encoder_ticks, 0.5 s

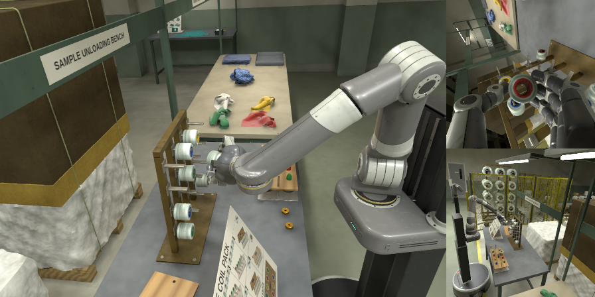R joints -69 24 -57 118 -76 74 -59, 548 -90 368, 23 -89 -39, 22 44 -87, 50, tips 0 -34 175, 30 29 177, 0 39 178, -30 30 177. Torso joints 761. Base. Camera 591 766 902, -5 -87 -50, -99 9 -5
1263,2320,1398,3388,1184,2893,1377,50,0,-34,175,30,29,177,0,39,178,-30,30,177,761,0,0,2048

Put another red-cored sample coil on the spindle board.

1574,2426,1434,3236,1427,3039,1111,35,0,-19,171,30,25,176,0,21,174,-30,24,176,761,0,0,2048
